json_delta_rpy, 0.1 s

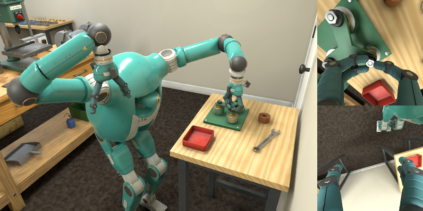R 280 -300 1161, 0 0 -100, 0 100 0, 126, tips 0 -75 146, 12 74 147, -12 74 147. L 470 257 935, -1 1 -100, 91 -42 -2, 8, tips 0 15 129, 12 -11 131, -12 -10 131. Base. Camera 957 -749 1591, -61 62 -50, 73 68 -5

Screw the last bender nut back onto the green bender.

{"left": {"rotation": {"roll": -0.3, "pitch": 0.1, "yaw": -12.5}, "grip": 0.00}}
